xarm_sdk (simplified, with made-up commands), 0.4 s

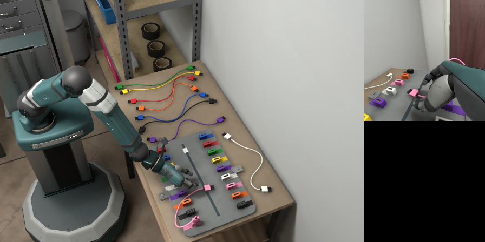R 512 492 71, 5 77 -63, 100 1 9, 24, tips 15 20 124, 15 75 126, 7 43 74. Base. Camera 1297 135 1434, -60 24 -76, 37 93 0
arm.set_servo_cartesian([512.0, 492.3, 71.4, 172.2, -50.4, 96.4])
arm.set_gripper_position(216)
arm.move_thumb(14.8, 19.5, 124.2)
arm.move_index(15.0, 74.6, 125.8)
arm.move_middle(6.6, 43.2, 73.9)
base.move(0.0, 0.0, 0.0)

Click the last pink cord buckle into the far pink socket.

arm.set_servo_cartesian([537.4, 491.5, 52.2, 179.9, -56.3, 85.1])
arm.set_gripper_position(220)
arm.move_thumb(14.3, 19.8, 123.9)
arm.move_index(15.0, 74.4, 125.8)
arm.move_middle(6.6, 43.5, 73.6)
base.move(-0.1, 0.0, 0.0)
